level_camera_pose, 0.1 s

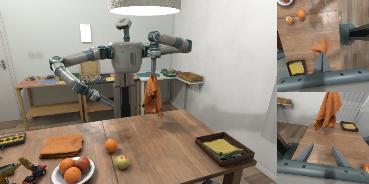R -191 478 1146, 78 57 24, 29 -1 -96, 81. L 110 264 1229, 0 100 0, -33 0 94, 2. Base. Camera 712, 0 32 95, 100 0 0
R452620536578557524529499404081 L527566557500600500467500594002 B500500500

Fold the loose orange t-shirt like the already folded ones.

R452612536578557524529500404081 L527559557500600500467500594000
